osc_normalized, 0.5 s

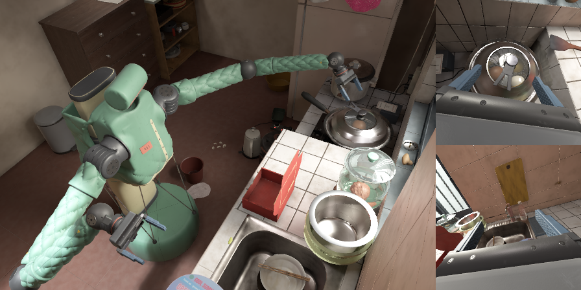R 601 -502 578, 100 3 -7, 3 -100 -8, 110. L 926 795 355, 67 -22 -71, -31 -95 0, 110. Base. Camera 1094 -802 1537, -39 57 -72, 86 50 -7

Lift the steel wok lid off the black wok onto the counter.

[-0.007, 0.006, 0.006, 0.000, 0.000, 0.000, -1.00, -0.005, 0.005, 0.001, 0.000, 0.000, 0.000, -1.00, 0.017, -0.004, -0.019]
